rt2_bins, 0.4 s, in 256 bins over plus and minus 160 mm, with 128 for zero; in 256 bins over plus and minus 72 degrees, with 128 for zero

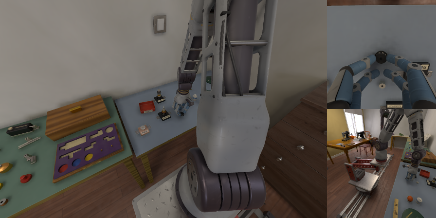R 678 -198 34, 0 0 -100, 1 100 0, 21, tips 18 -19 146, 18 18 147, -18 11 145, -18 -12 145. Base. Head -31 45. Camera 306 149 549, 61 -36 -71, -51 -86 0

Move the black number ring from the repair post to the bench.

0 128 128 116 128 128 128 212 128 123 129 128 134 130 128 128 128 128 128 128 128 128 128 128 128
